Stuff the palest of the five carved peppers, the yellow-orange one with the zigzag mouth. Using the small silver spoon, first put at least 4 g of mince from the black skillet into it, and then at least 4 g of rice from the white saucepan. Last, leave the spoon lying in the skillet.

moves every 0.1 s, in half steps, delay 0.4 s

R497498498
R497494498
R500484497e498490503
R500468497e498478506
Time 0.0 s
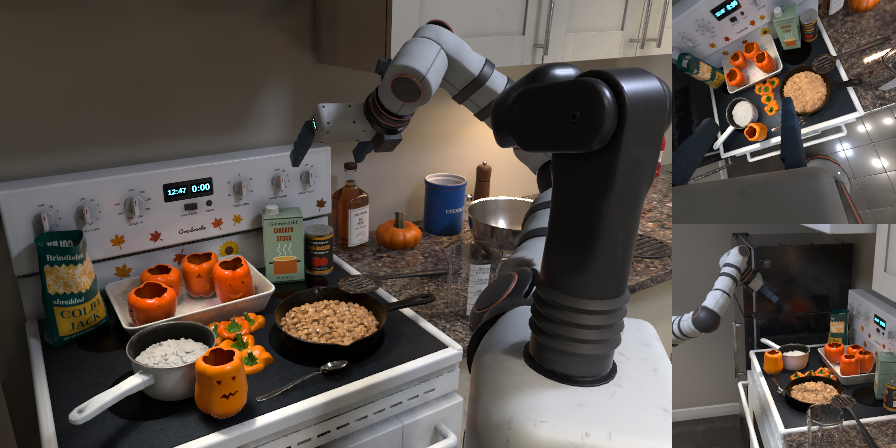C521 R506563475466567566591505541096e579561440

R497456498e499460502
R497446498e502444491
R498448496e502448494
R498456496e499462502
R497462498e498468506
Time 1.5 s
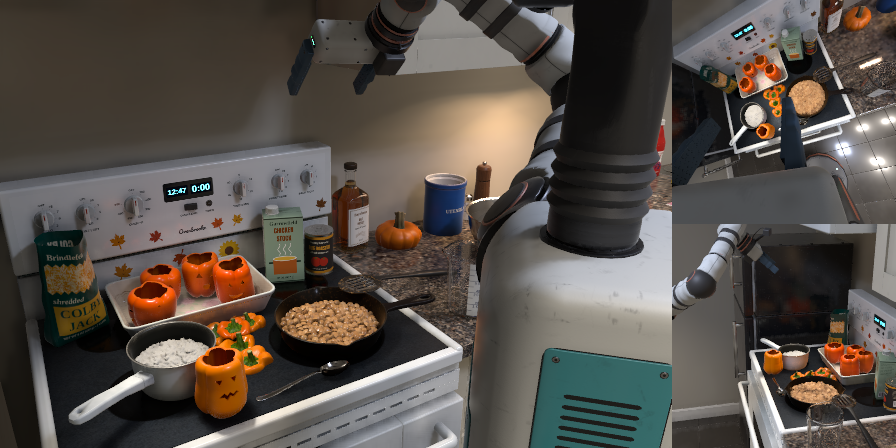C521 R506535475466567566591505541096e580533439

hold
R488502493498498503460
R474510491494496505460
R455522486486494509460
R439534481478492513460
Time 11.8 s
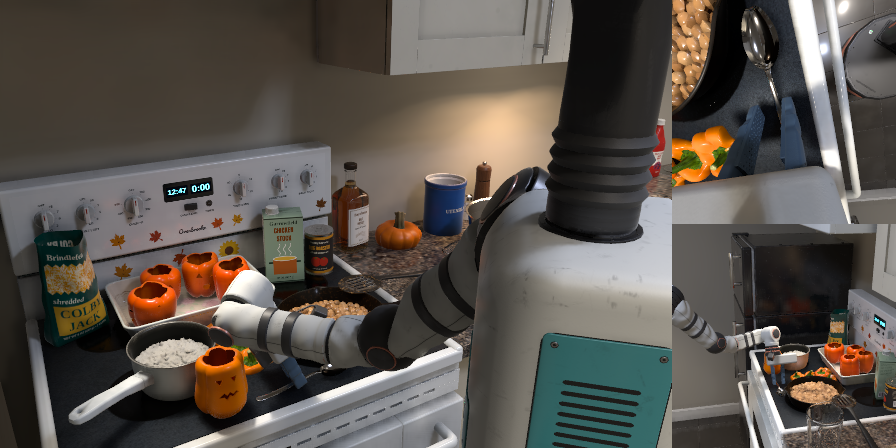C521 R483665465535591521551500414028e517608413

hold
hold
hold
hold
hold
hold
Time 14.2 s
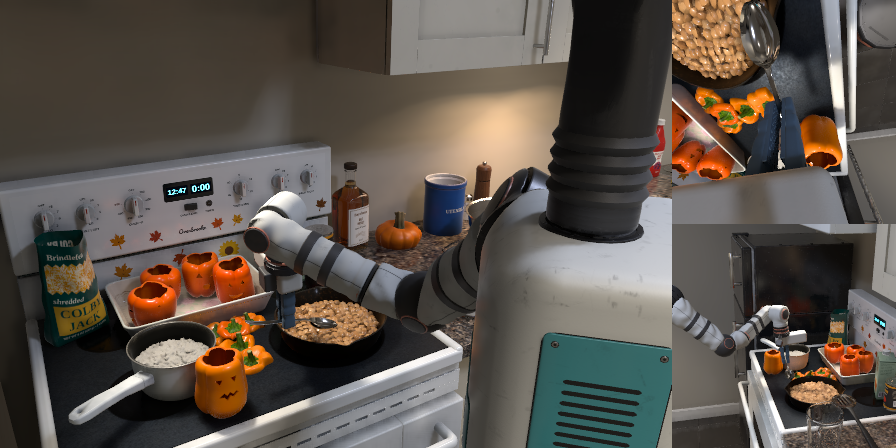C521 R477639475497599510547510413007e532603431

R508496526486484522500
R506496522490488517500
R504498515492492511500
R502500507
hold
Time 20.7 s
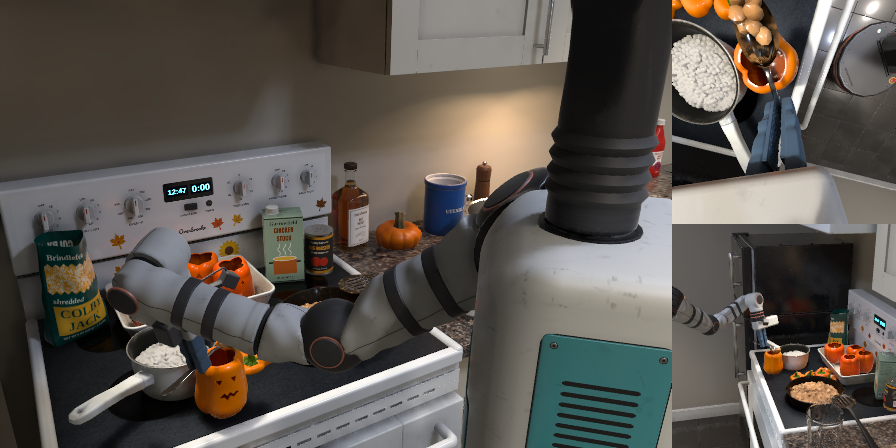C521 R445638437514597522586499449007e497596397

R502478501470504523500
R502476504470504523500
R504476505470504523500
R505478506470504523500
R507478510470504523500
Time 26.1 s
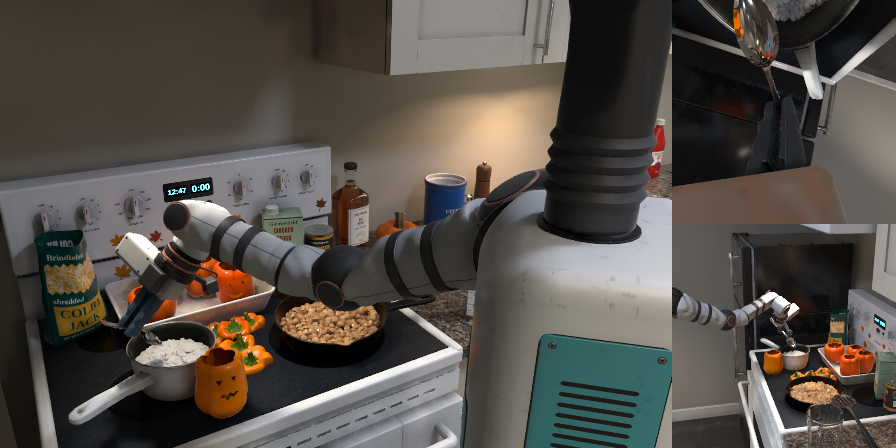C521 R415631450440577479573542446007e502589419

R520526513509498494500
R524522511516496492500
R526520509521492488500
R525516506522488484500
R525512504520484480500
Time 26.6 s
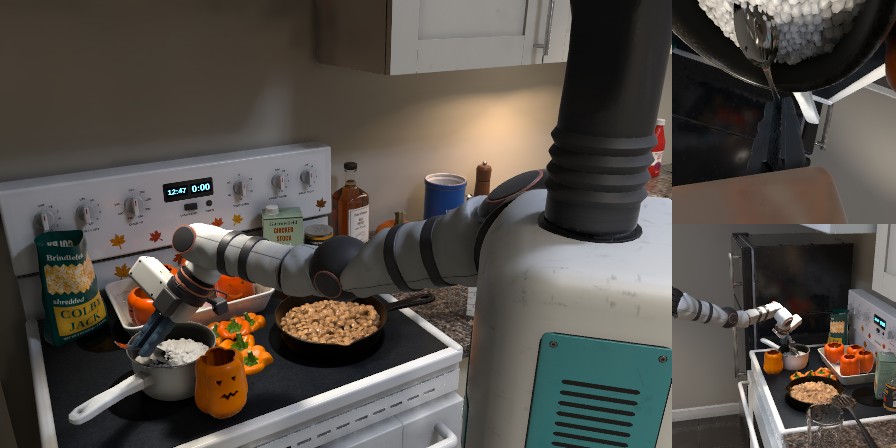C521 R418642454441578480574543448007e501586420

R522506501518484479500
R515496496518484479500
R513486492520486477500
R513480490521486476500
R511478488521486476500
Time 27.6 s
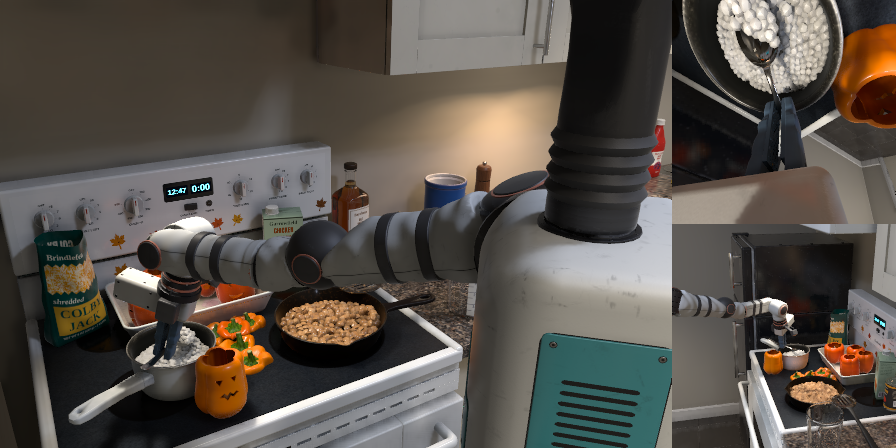C521 R427643456475597502595525483007e494578414

R515488494519492484500
R509490494513492490500
R508494496508496493500
hold
hold
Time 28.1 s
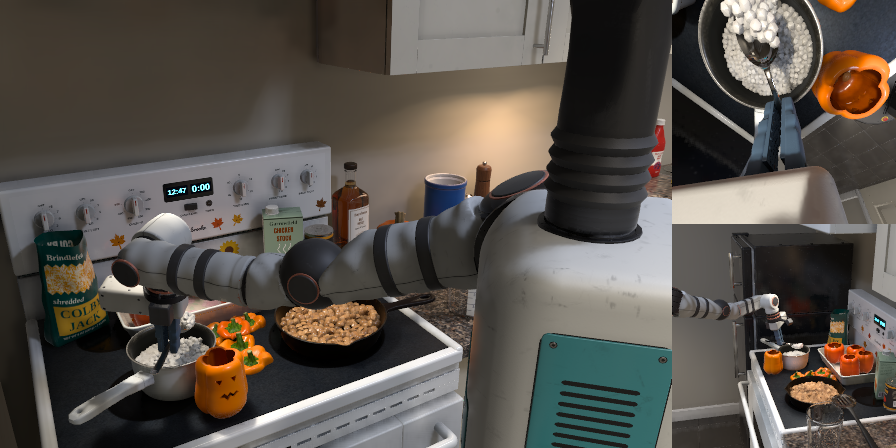C521 R431639454492597521600509497007e493582408

hold
R502496497502500501500
hold
R504500491500502500500
R505500484500506500500
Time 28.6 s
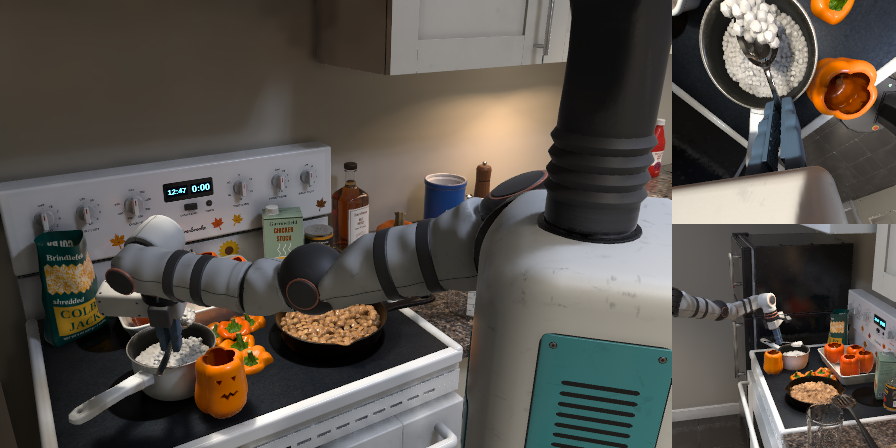C521 R432639454496597526600505500007e492582406

R509498472502514501500
R515498461502520501500
R516500452503524500500
R517500450501526498500
R515500451500528500500
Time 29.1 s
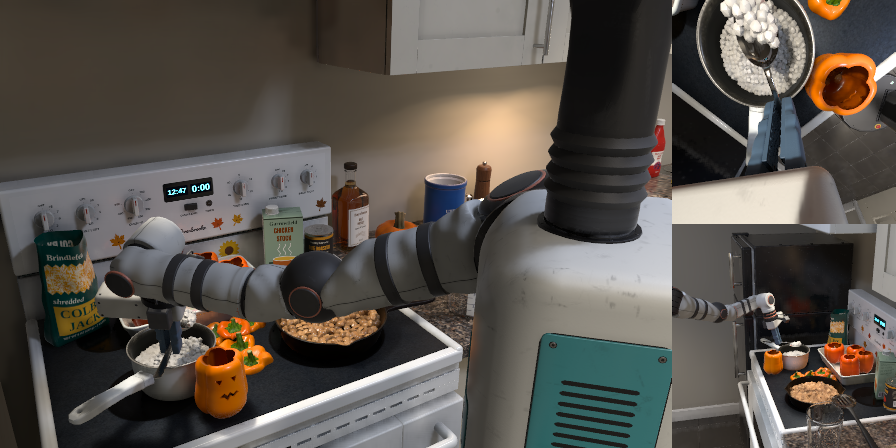C521 R432639452496596526600505496007e493585405

R512498454498532499500
R510496457497534498500
R507494460496534499500
R507494465492530501500
R504490471488526503500
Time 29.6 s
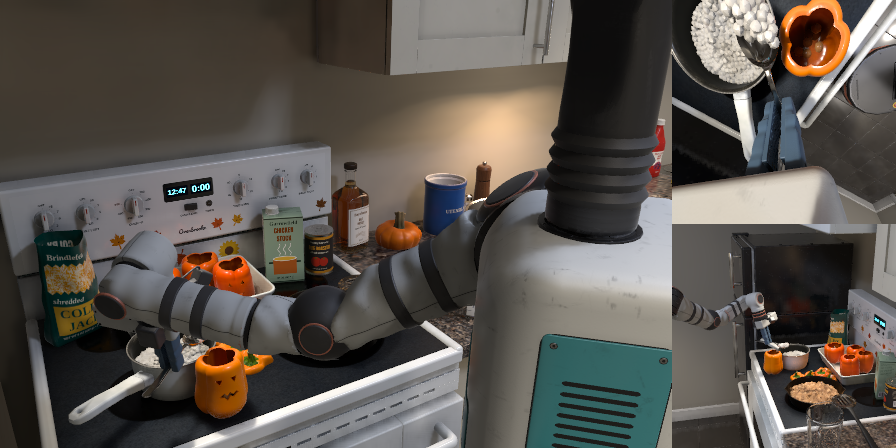C521 R436639439502596528596506472007e496593397

R503484480483518510500
R503478490478510513500
R504478495472504517500
R501476498471502518500
R502476501470502520500
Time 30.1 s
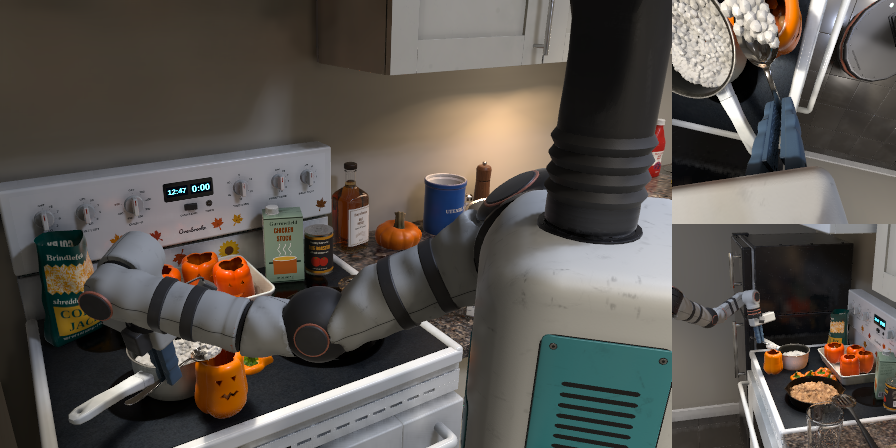C521 R437637430508598518584504445007e494591394

R503476502470502520500
R504476505472502521500
R507476508470502523500
R508476509470500523500
R510478510472502524500
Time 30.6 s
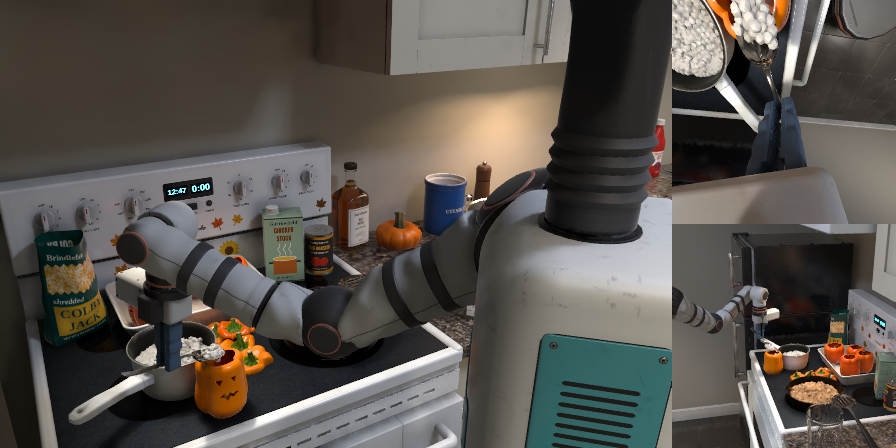C521 R437631430491599492581502441007e498595402

R510480513472502524500
R512480514472502524500
R514480515472502524500
R515482516472502524500
R517482518472504524500
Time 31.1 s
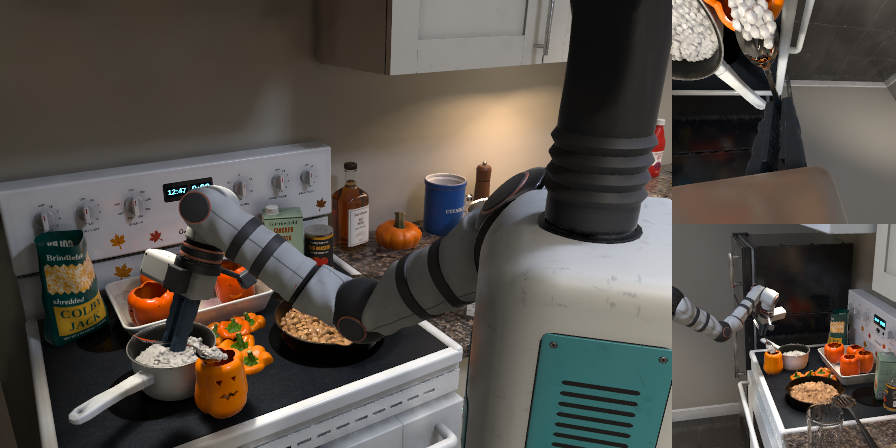C521 R439625433470589466579503439007e508599416

R517484520472504524500
R519484522472502524500
R520484523472502524500
R522484521472504524500
R522484521473504522500
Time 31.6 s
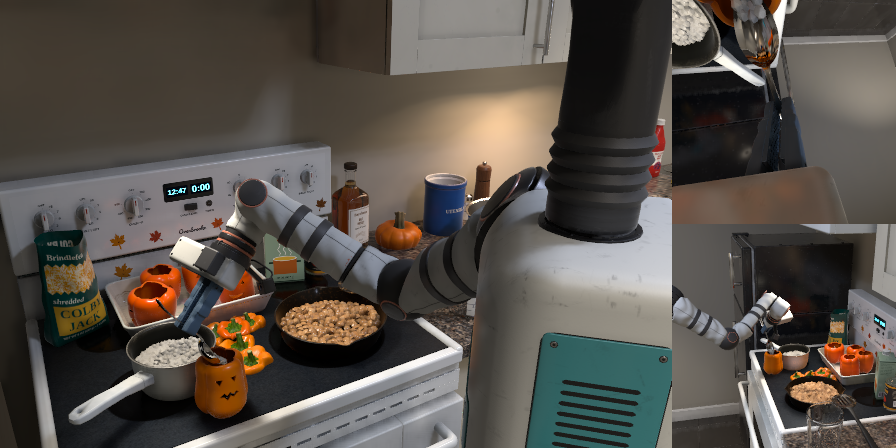C521 R442621438452569446577504436007e524599430

R520484520476502522500
R518486519479502522500
R513490512482502517500
R510494507490500510500
R504496501495500504500
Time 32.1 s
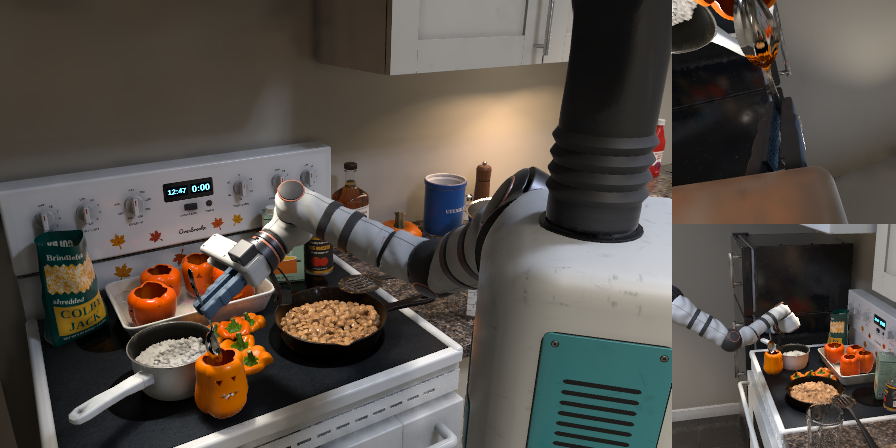C521 R448617445438541433574504433007e536595439

R502498497
hold
hold
R503492500504498498500
R504484505508496493500
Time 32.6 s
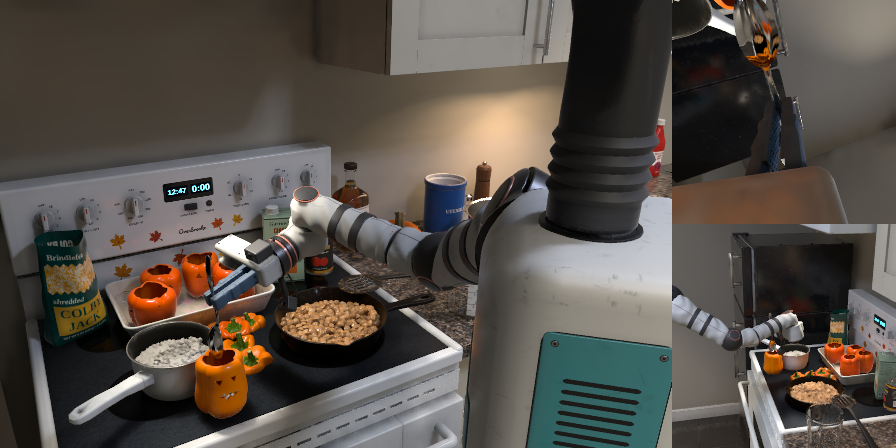C521 R450615448433526430573504432007e538593441

R506482512514492488500
R511484518519490484500
R515494524524488481500
R517508528527486480500
R520518530528486479500
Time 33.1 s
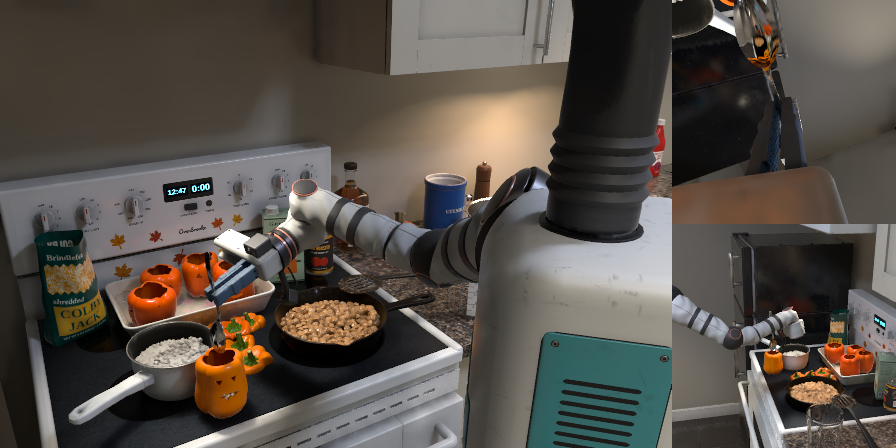C521 R451613449436531430575504434007e537592441

R521524531530486480500
R524526531532486481500
R527528530532486481500
R530530530532486481500
R531532531532486481500
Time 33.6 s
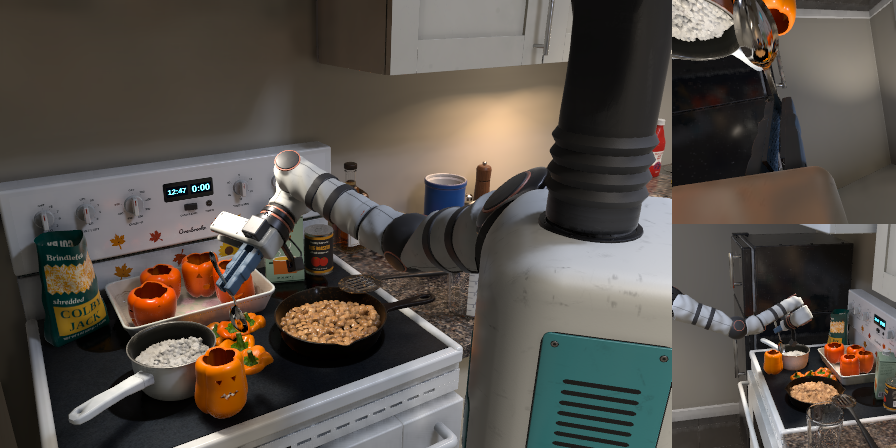C521 R455615458453557433583504444007e527586441

R533534533532486484500
R536536535534486485500
R541536541534484485500
R545536547532484487500
R550536550531484489500
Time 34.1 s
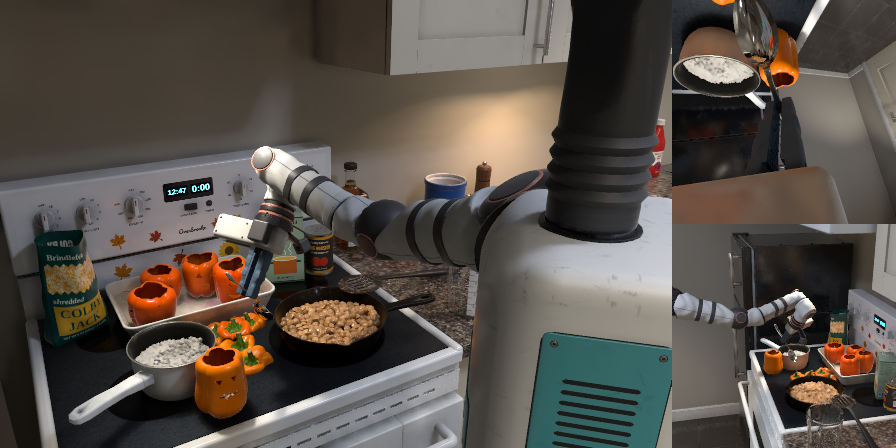C521 R462623467472581448590503457007e517580439

R553536555533482490500
R557536558533482490500
R558536559534482491500
R559538562533482493500
R557540563533482493500
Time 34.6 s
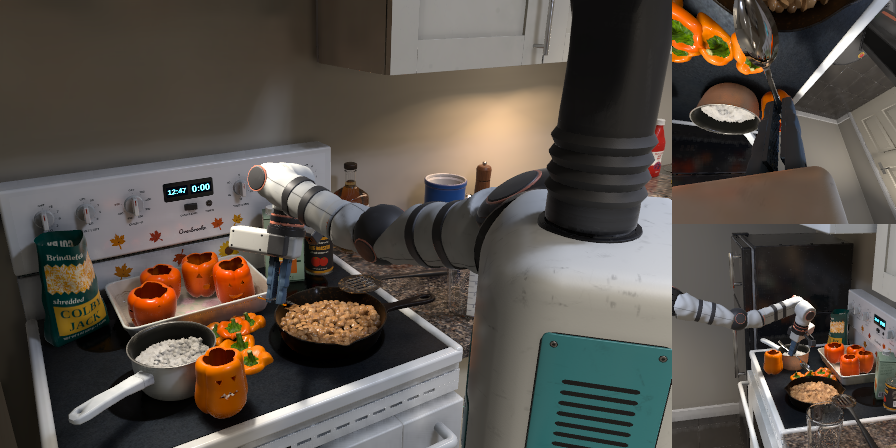C521 R474633481489595472596503472007e516581438

R556538562532484494500
R552536557531486496500
R540534543527488498500
R527534528520492500500
R513532512514496501500
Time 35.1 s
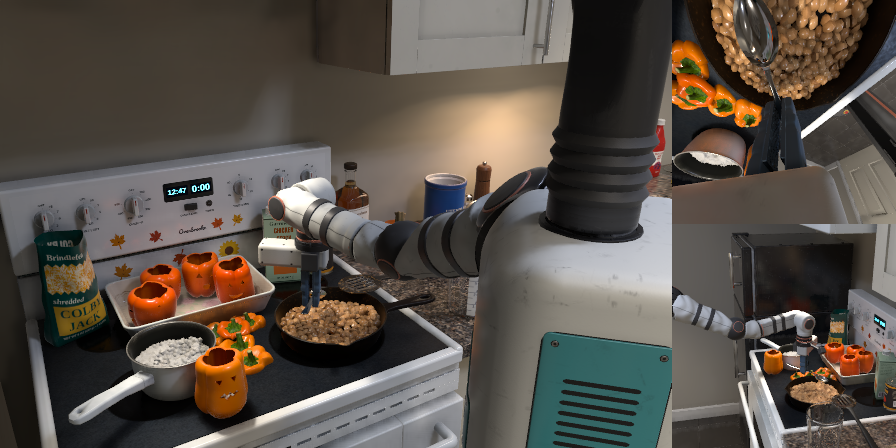C521 R489644499499600501599501489007e524588439

R504530501513500500500
R500528497510500500500
R501524496507500500500
R501518496506500499500
R501510498504500501500
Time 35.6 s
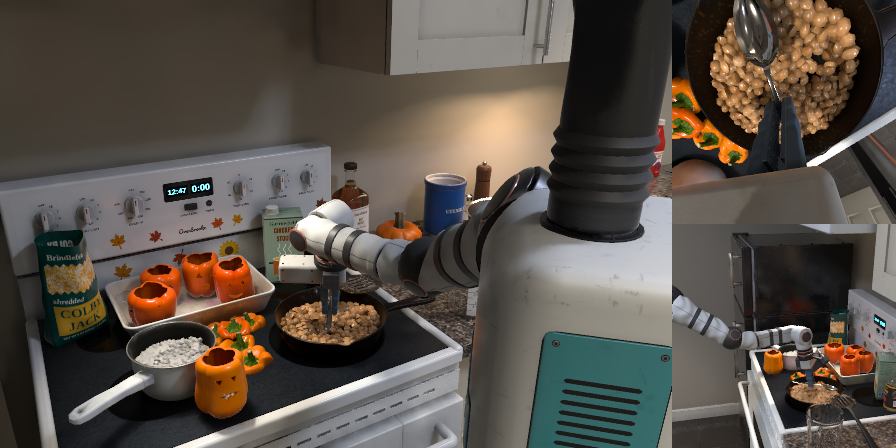C521 R497653508500598521600500497007e532594438

R501504498
hold
hold
hold
R501498496501500498516
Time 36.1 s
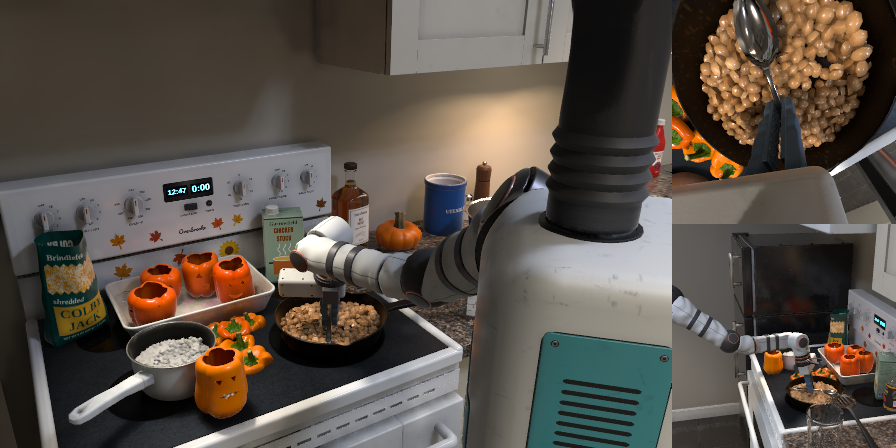C521 R497659508500597526600501497007e533597436

hold
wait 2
R502494497
R502490497
R504480495
R502468497
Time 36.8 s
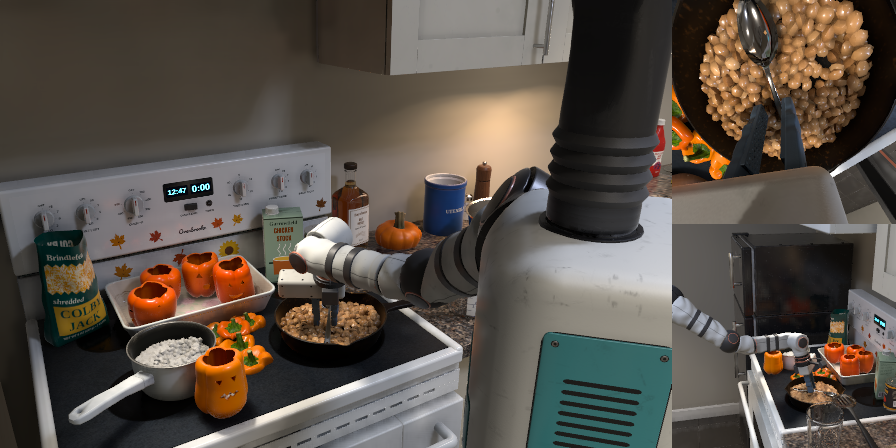C521 R497659508501596527600500497023e533597436

R504456498500500500540
R504446498499498502540
R504438501499498502540
R502434501500498500540
R502442501502496501536
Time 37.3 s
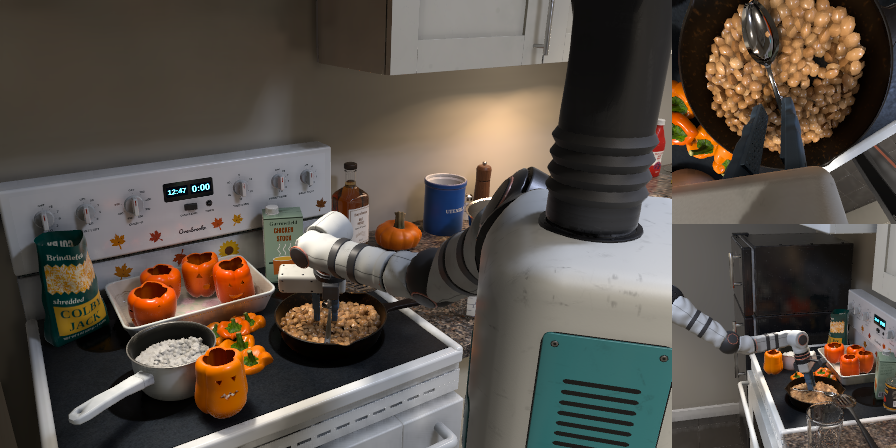C521 R497655508501596527600500497023e535597437

R500460500
R501478498
R501490498
hold
hold
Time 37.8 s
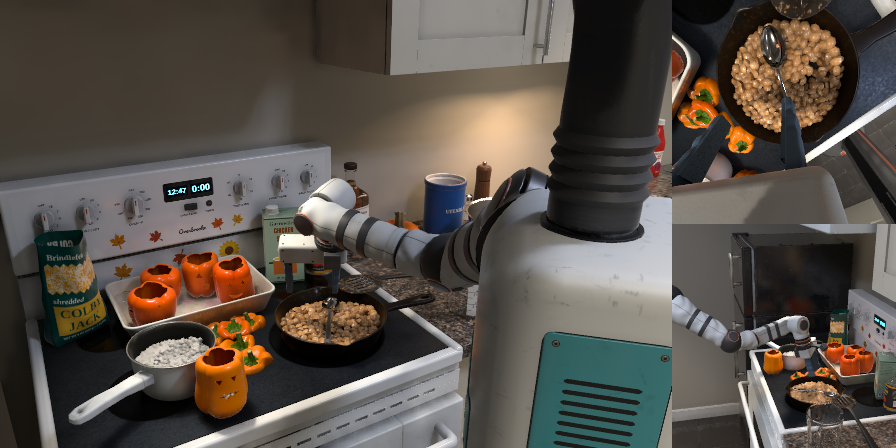C521 R497639509499596527600501500089e542593441

hold
hold
hold
hold
hold
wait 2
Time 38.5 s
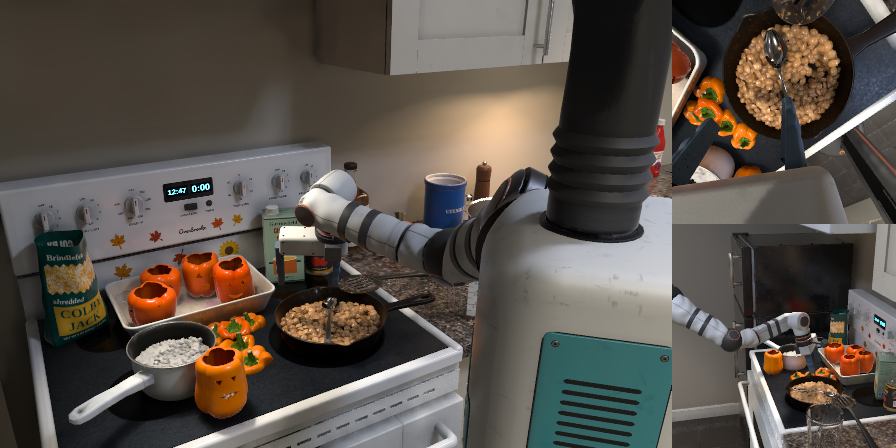C521 R497637509499596527600501500096e542592442

hold
hold
hold
hold
hold
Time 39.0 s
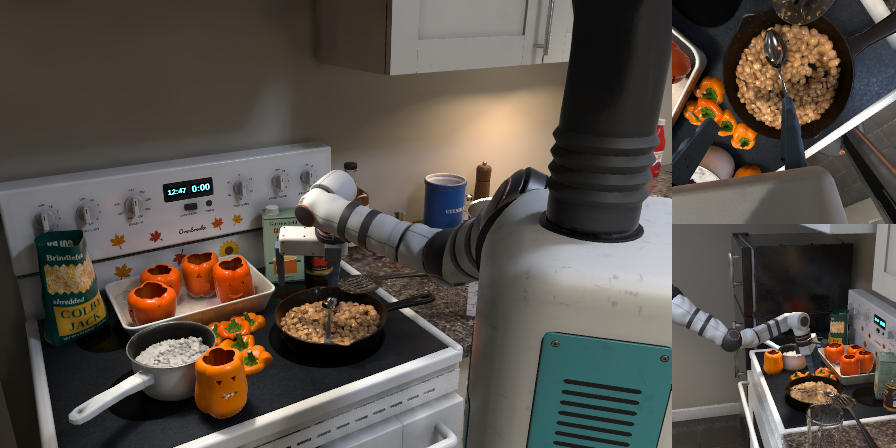C521 R497637509499596527600501500096e542592442

hold
hold
hold
hold
hold
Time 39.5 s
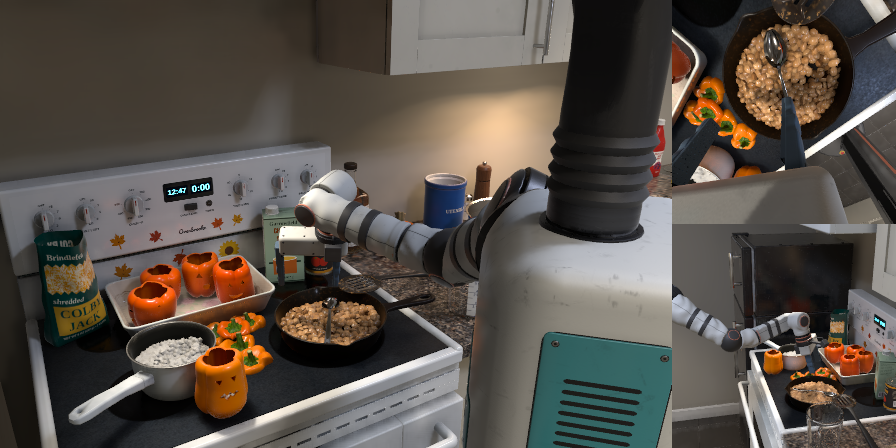C521 R497637509499596527600501500096e542592442

done
